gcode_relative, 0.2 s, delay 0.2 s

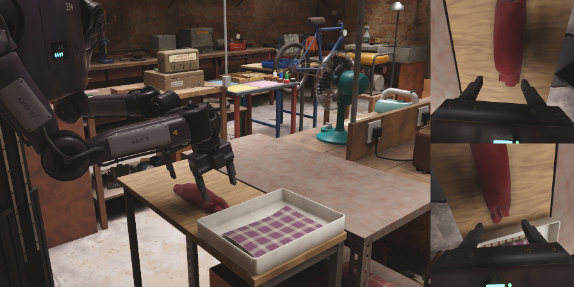R 468 91 82, 17 15 -97, 73 64 23, 81. L 345 230 83, 18 15 -97, -73 -64 -23, 81. Base. Camera 631 -893 526, -16 94 -30, 99 16 -3

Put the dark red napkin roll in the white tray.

T1 G91 G1 X-0.3 Y5.9 Z-5.4 A-0.9 B0.8 C3.0 S84.5
T2 G91 G1 X-7.8 Y-0.1 Z-5.8 A-0.9 B0.9 C2.9 S83.7
